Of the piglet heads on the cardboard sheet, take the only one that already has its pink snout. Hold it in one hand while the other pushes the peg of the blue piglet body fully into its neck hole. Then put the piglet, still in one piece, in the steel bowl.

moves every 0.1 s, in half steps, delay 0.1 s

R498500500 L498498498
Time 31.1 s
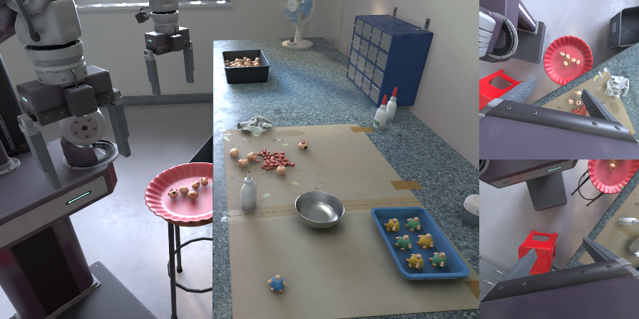C532 R438575364500600500566500575110e385542371 L452584479500600500566500575110e398520447

R499506504504498501500 L501500492
R500516514510496503500 L509504481498504498500
R500534534521490509500 L519512460497508494500
R503556557534484515460 L532520438495512491460
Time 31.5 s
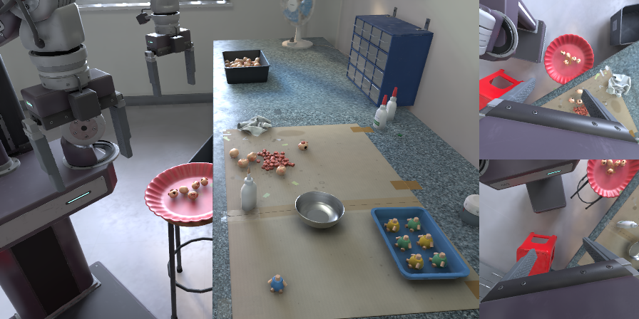C532 R438579368497600507564496577110e385542370 L455586475502600499568500573110e397520447

R502568577550484517460 L545526417493516491460
R500570593560486518471 L553532404491518489460
R500558597566492517500 L554534396489518489460
R500544595568498517500 L554534394487518488465
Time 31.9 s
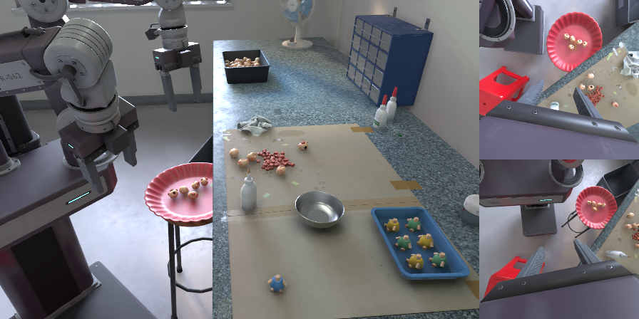C532 R439592384484591539558477578057e389546368 L464592459507600494575499566070e397520447

R505530589569504515500 L556532394487518488500
R512518580569512513500 L556532394487518488500
R521506569567520511500 L554532394487518488500
R531498554565526512500 L554532394487518490500
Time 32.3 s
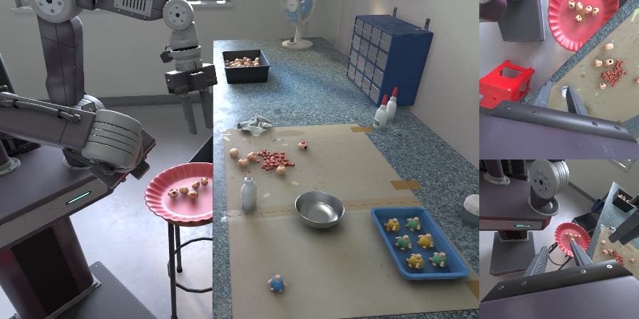C532 R441598402478560577565450557052e393553364 L476599437512598486583498556036e403521447

R543494540563532512500 L554532394485516490500
R553492525559538512500 L556534396485516490500
R560496508555542513500 L554532396485514492500
R568500491551546515500 L552532396485514492500
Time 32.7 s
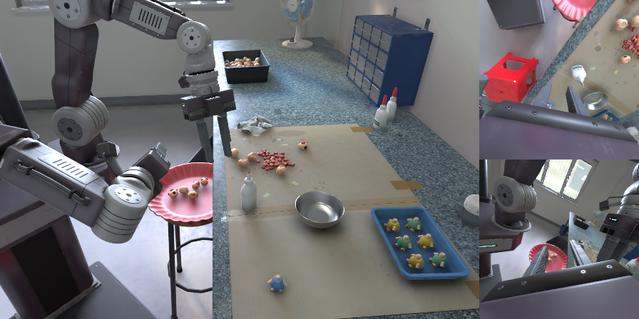C532 R452597410499515599580441510052e397562358 L489607413515595474589498545036e418524442

R572510473546552516500 L554532394485514492500
R574520457542556518500 L554532394485514494500
R572532441538556519500 L554532396485514494500
R568544430532556520500 L554532396487514494500
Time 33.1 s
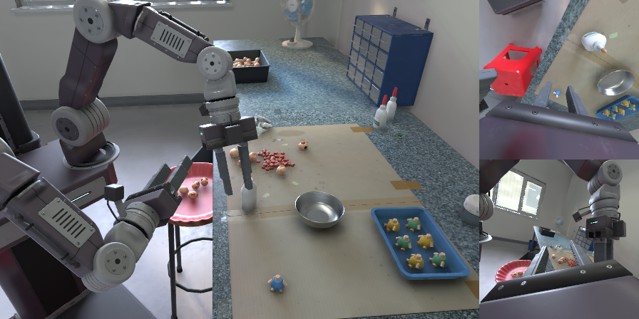C532 R466601403532489594582453467052e398566355 L499614394515593465593498537036e429529436

R555548431526550519500 L552530398486512496500
R540546437520542519500 L549530401486512496500
R526538453512532514500 L543526415486510496500
R514524470507520509500 L535520430488506498500
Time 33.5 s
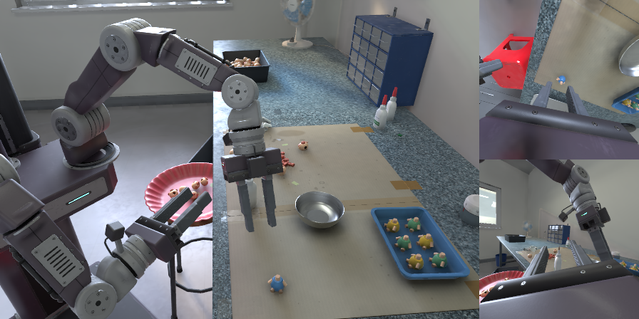C532 R477611389562481576571472435052e399572352 L510621373513589457596499528036e443541427

R506512485503510504500 L525512449492504499500
L516508468494504497500
L508502483
R496496499
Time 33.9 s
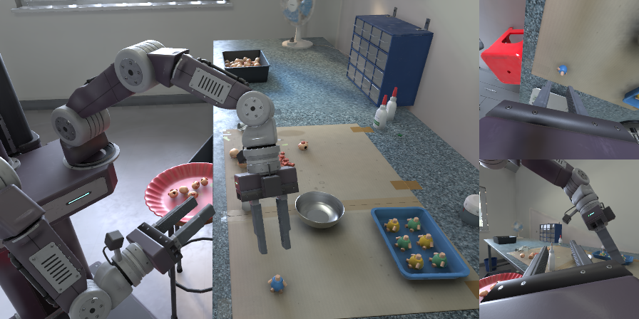C532 R479613386568481571567476430052e399574351 L515624364512587452597500525036e450550422

L498498500
hold
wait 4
R496496501 L496496499
hold
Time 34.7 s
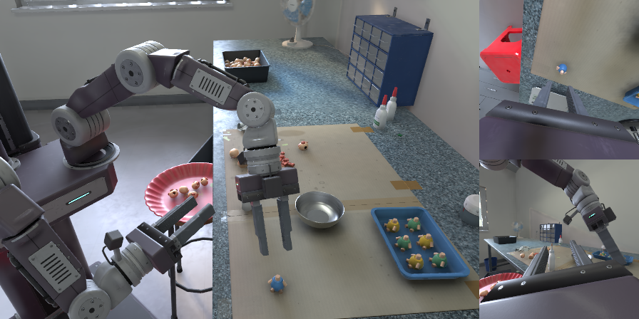C532 R479613386568481571567476430052e399573351 L515624363512587452597500525036e450551422

L496496499
hold
hold
L498510498
L499524494
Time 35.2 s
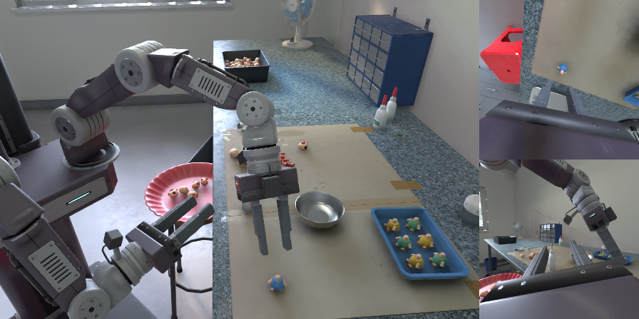C532 R479613387568481571567476430052e399573351 L515624363513587452597500525036e450551422

L501538490
L504544488
L504546486
L504544488500498500500
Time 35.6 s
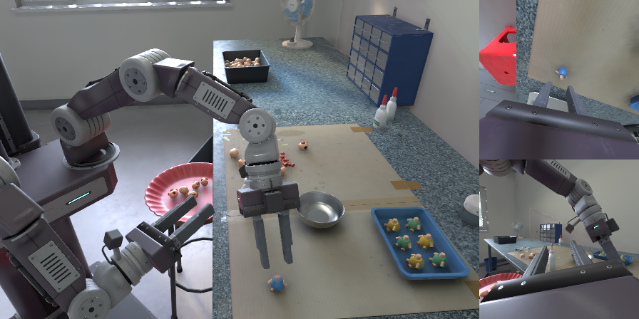C532 R479613386568481571567476430052e399573351 L516634361512587452597500525036e452556420

L501536490
L501524492
L499512496
hold
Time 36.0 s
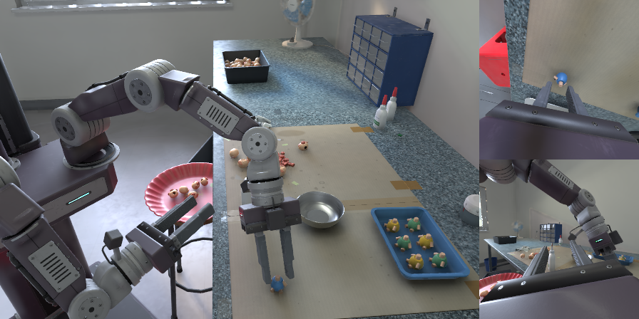C532 R479613387568481571567476430052e399573351 L517640359512587452597500525036e454559418

hold
hold
L498496500500500500464
hold
L498498502
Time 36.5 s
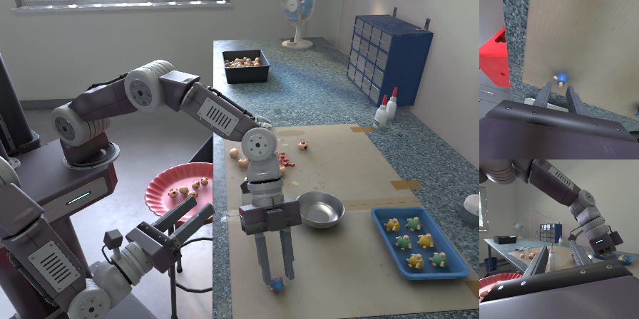C532 R479613387568481571567476430052e399573351 L517640359512587452597500525034e454560418

hold
hold
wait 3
R504496501498504498500 L498484502
R516494500495510493500 L498466504
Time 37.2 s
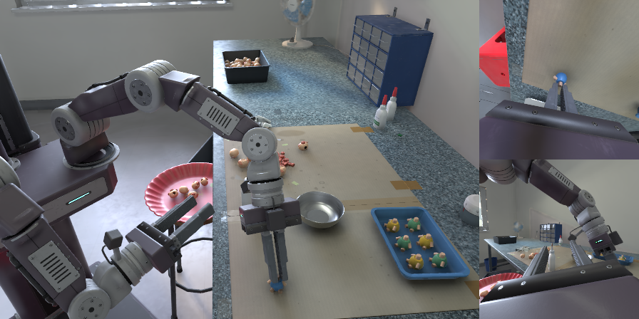C532 R479613386568481571566475429052e399573351 L517640359512587452597501525009e454559418

R532488500489518489500 L495444507
R548484502486526484500 L494432513498498504500
R562480502484532482500 L492428529492492513500
R568482503484534482500 L490432549487484524500
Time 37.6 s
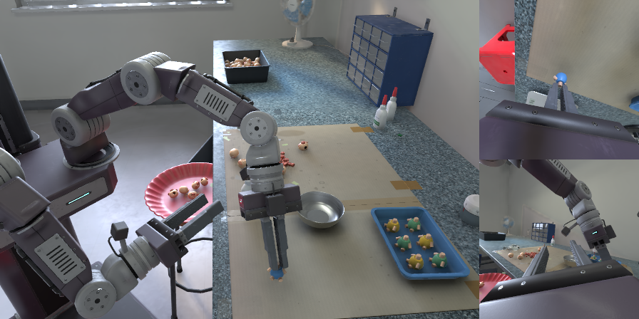C532 R485611387574480564556466424052e400572355 L517630361512586451597501526009e452555420

R562484502486530486500 L487432571477476537500
R550486500489526491500 L485430585468470546500
R532488500493518493500 L484428589460468547500
R518492500497512496500 L485430587456470543500
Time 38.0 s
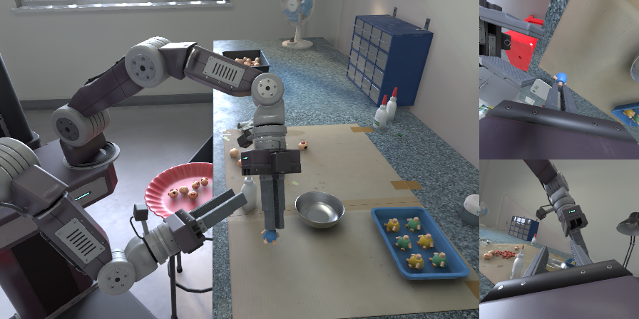C532 R500608387584477548534453419052e402574363 L515614376500577436585534541009e453549436

R508494499498506498500 L488438575457474535500
L492450561464480526500
L495464542474486515500
L497478526485492508500
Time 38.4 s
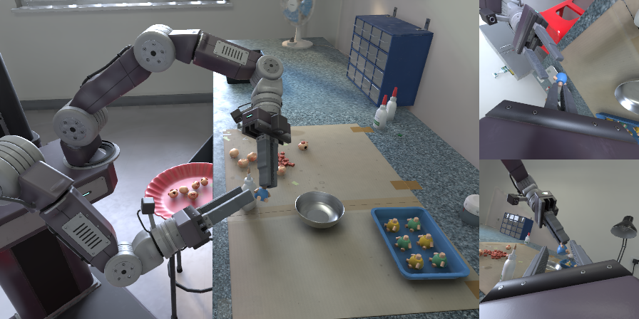C532 R502607387586476546530451418052e403574364 L513603390498558418568561541009e452547446

L496488512493496505500
L498496502498498502500
R496498499 L498498500
hold
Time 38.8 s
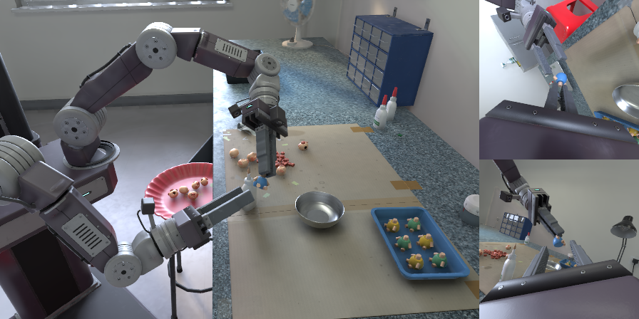C532 R502607387586476545530451418052e403574364 L513600394499552414564566539009e452547449

hold
hold
R509496505
R523492511
R532490516502500500500
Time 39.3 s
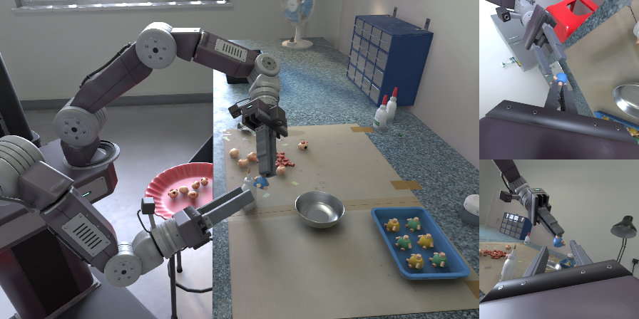C532 R502607387586476545530451418052e403575364 L513600394499552414564566539009e452547449

R536488519
R530490518502498500500
R519492511
R507494505
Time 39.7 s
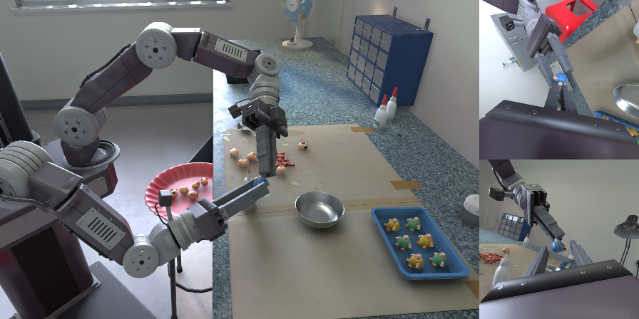C532 R510605391586476546531452418052e404579366 L513600394499552414564566539009e452547449

hold
hold
R496498499500500500460
R496498499500500500460
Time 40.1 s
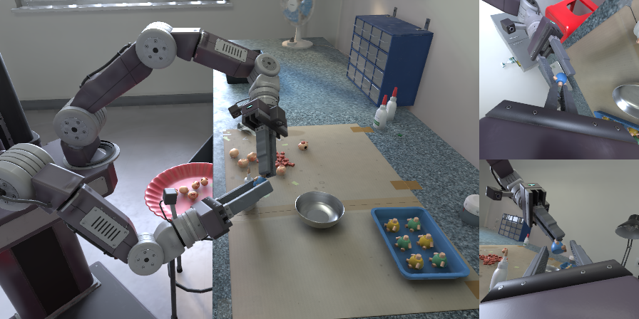C532 R511605392585476546531452418052e404580367 L513600394499552414564566539009e452547449

R498498500500500498460
R498498500500500498462
hold
hold
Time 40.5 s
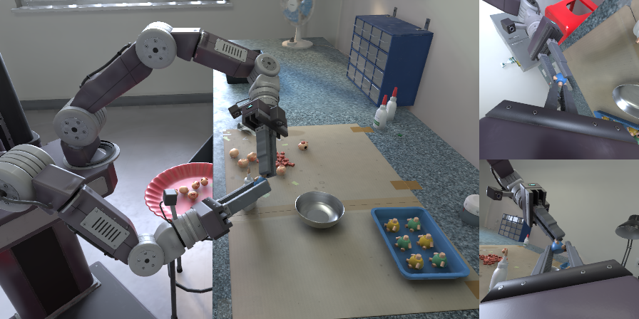C532 R511605392585476546531452418031e405580367 L513600394499552414564566539009e452547449

hold
hold
L496498499500500500513
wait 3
L499492504500500500531
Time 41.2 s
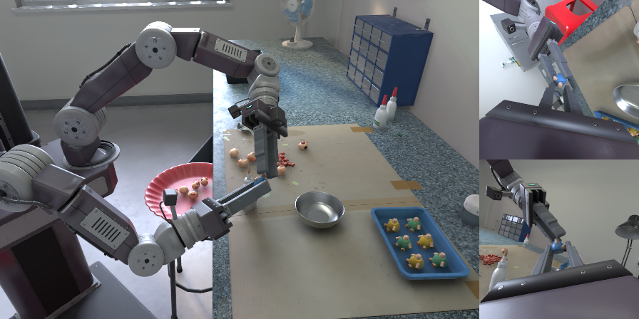C532 R511605392585476546531452418031e405580367 L513600394499552414564566539022e452547449

L502484512
L509478527502498500500
L516478544506494503500
L524492566513486508500
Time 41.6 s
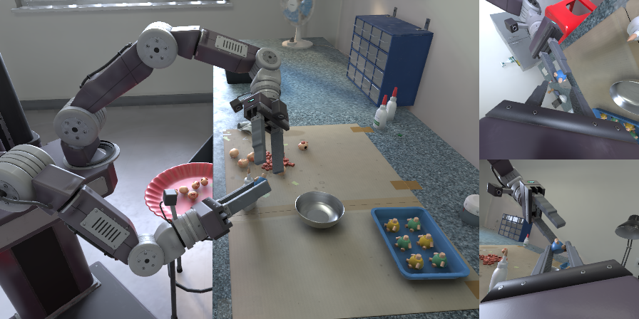C532 R511605392585476546531452418031e405580367 L515597399500553416563566542053e452547451

L531516585525476511500
L536534599533466512500
L538544610539460513500
R496496499 L538548614539458511500
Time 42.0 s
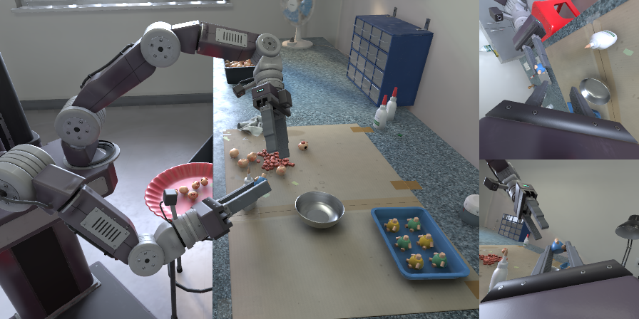C532 R511605392585476546531452418031e405580367 L523603419512570430544559567053e452548456

L537548616537458509500
L537548616538458505500
L539548618538458503500
L539546618536458499500
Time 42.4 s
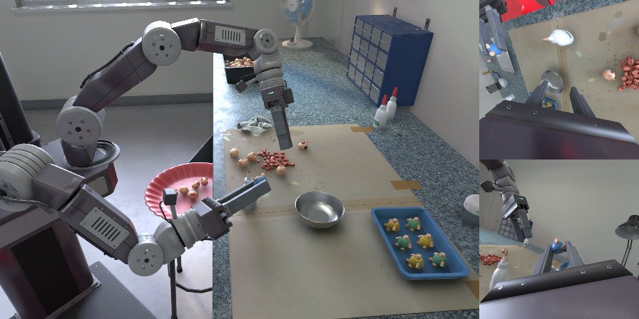C532 R511605392585476546531452418031e404580367 L530612440523585452521543588053e452548458

L539544618535458496500
L537544618533460492500
L537542618532464490500
L535540616530466488500
